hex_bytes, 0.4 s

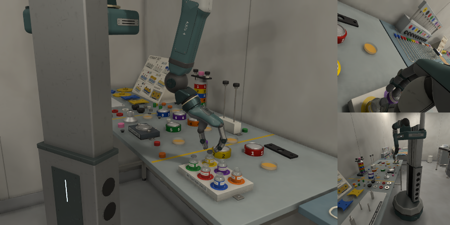R 141 359 882, 4 100 -2, 88 -5 -47, 23, tips 15 28 124, 24 65 125, 7 66 126. Base. Camera 444, 0 27 96, 100 -1 0

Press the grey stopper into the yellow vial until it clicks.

8118B38BB800800800C4C800800800800800800800800800800800800
